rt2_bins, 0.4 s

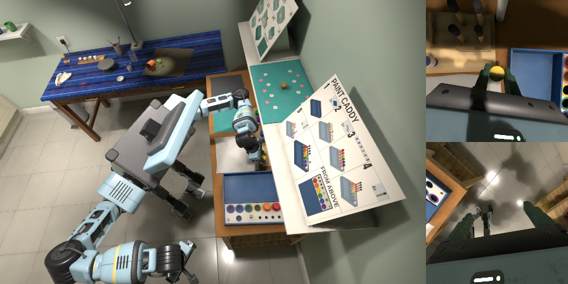R 469 -334 233, 0 0 -100, 0 -100 0, 110. L 550 269 106, 45 19 -87, 34 -94 -3, 29. Base. Camera 672 -261 1127, -35 41 -84, 87 48 -12

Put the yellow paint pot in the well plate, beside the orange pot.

0 128 128 128 128 128 128 0 142 71 129 129 127 119 205 128 128 128
